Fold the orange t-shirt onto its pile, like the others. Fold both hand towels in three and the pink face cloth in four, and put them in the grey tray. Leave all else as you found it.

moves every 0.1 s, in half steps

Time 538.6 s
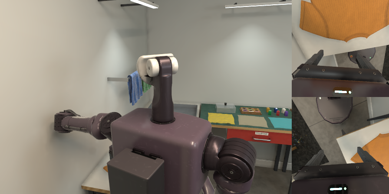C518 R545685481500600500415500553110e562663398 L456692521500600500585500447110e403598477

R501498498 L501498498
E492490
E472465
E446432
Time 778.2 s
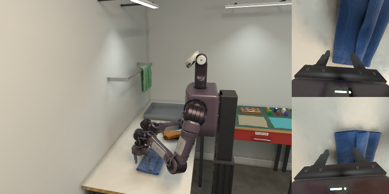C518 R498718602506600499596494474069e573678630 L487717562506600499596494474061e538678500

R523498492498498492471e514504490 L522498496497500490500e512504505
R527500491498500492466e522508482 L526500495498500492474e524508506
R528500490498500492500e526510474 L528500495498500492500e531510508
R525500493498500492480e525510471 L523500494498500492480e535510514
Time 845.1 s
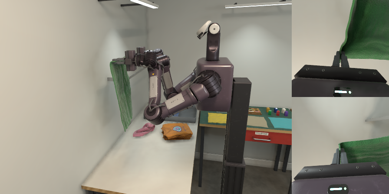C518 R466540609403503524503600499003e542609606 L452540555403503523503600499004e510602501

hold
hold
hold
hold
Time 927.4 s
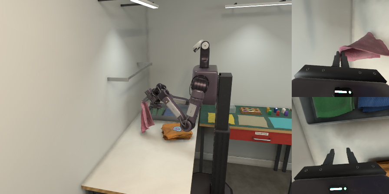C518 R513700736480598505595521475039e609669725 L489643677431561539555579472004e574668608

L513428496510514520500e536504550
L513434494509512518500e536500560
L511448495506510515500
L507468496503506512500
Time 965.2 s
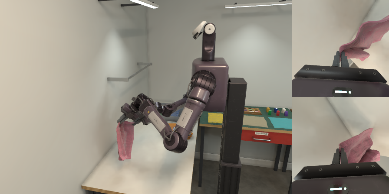C518 R472658596420559514538567436003e584630642 L453636555428568510569571517004e533626473

R500478523518486491500 L505506503492514502500
R500478523518488491500 L505506503492514502500
R499476521518488491500 L505508503493514504500
R500476523518488491500 L504508501493514504500
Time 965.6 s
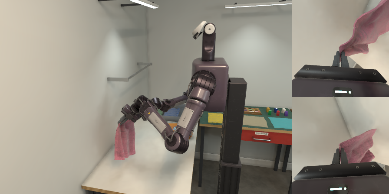C518 R471653601423562515549572451003e584628646 L454638555427567514569573506004e534626471

R499476521519486493500 L504508499490514503500
R499476521519486493500 L506508500490512503500
R499476521518488491500 L506508500492512502500
R499474519518488491500 L504508501492514502500
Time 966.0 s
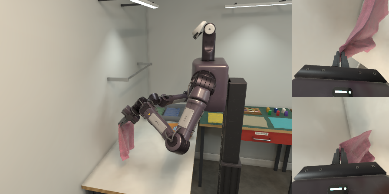C518 R470648606426565517558575466003e584627647 L454640555428567516567574494004e534626469

R497472519518486491500 L506510500492514502500
R497474519519488493500 L504508501493512504500
R497478513515490494500 L504506501492510502500
R498482509511492495500 L502502501494508502500
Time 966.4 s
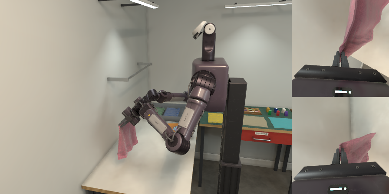C518 R469643609428567518564574481003e584628646 L455642556428567519565574484004e535625467

R502490506
L504500499
hold
hold
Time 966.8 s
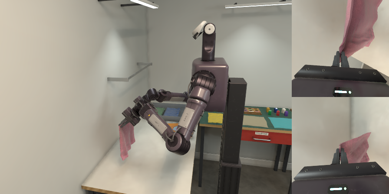C518 R469642610428567519565574482003e584629645 L455642556428567519565574483004e535625467

hold
L502498499
R501500498
R501498496 L502498499
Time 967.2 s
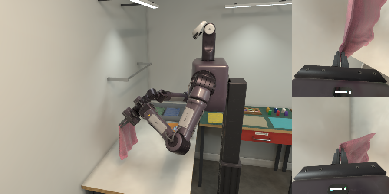C518 R469642610428567519565574482003e584629645 L455642556428567519565574483004e535625467

hold
hold
L502498499
hold
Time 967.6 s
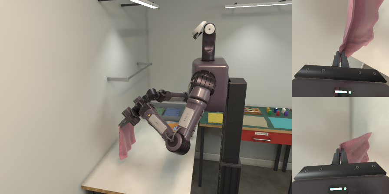C518 R469642609428567519565574482003e583628645 L455642556428567519565574483004e535625467

hold
hold
hold
hold
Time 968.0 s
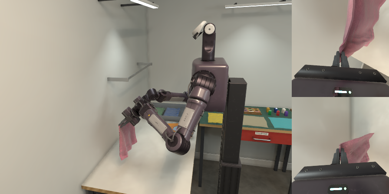C518 R469642609428567519565574482003e583628645 L455642556428567519565574483004e535625467

hold
hold
hold
hold
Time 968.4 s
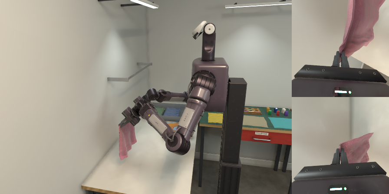C518 R469642609428567519565574482003e583628645 L455642556428567519565574483004e535625467

hold
hold
hold
hold
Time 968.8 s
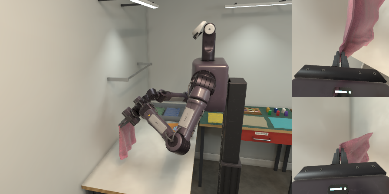C518 R469642609428567519565574482003e583628645 L455642556428567519565574483004e535625467

hold
hold
hold
hold
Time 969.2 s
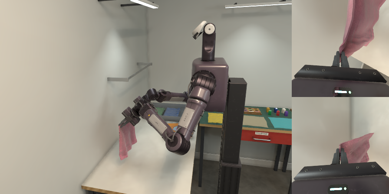C518 R469642610428567519565574482003e583628645 L455642556428567519565574483004e535625467

hold
hold
hold
hold
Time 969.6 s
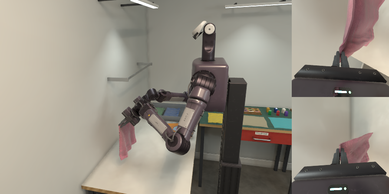C518 R469642610428567519565574482003e583628645 L455642556428567519565574483004e535625467

hold
hold
hold
hold
hold
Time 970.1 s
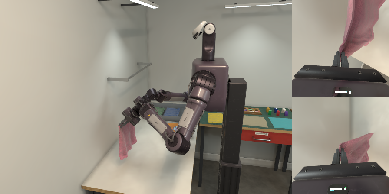C518 R469642610428567519565574482003e583628645 L455642556428567519565574483004e535625467

hold
hold
Re496512493 Le498512509
Re495522491 L502496499e502524514
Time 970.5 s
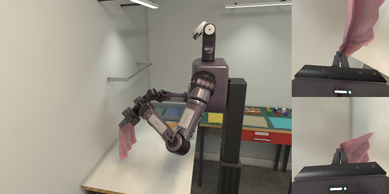C518 R469642610428567519565574482003e583629645 L455642556428567519565574483004e535626467

Re494528487 L502496499e505534519
R502496501e492530486 Le506538523
Re492536484 Le507544527
Re489540480 Le509550533
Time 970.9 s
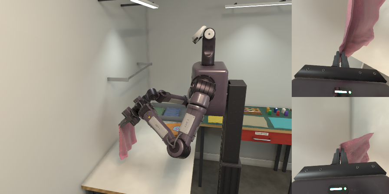C518 R469642610428567519565574482003e582636642 L455642556428567519565574483004e537634472

Re487542481 Le510554539
Re484544479 Le507556544
Re483548476 Le506556546
Re481548476 Le504554547
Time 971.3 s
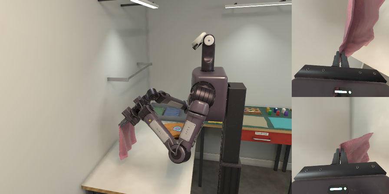C518 R469642610428567519565574482003e580646638 L455642556428567519565574483004e539646480

Re480544478 Le502552547
R503498497e476542481 Le500548548
Re476542480 Le498546548
Re475542478 Le496544547
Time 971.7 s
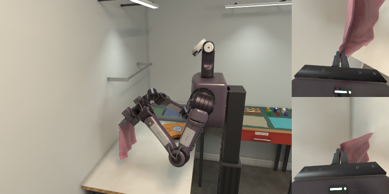C518 R469642609428567519565574482003e576655633 L455642556428567519565574483004e540658491

Re473540478 Le493540545
Re474538480 Le490538542
Re474534482 Le489534538
Re477530485 Le490528534
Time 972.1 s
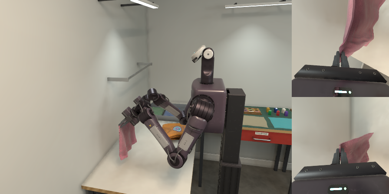C518 R469642609428567519565574482003e570664629 L455642556428567519565574483004e539667501

Re480524489 L502498499e490522525
R502500499e483518490 Le491518519
Re488514493 L504500499e493514514
Le494510510
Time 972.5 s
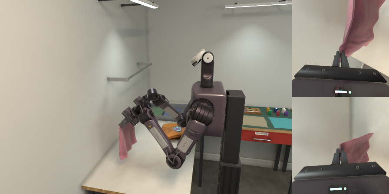C518 R469642610428567519565574482003e567668627 L455642556428567519565574483004e538671506

hold
R504500499 L501500498
hold
hold
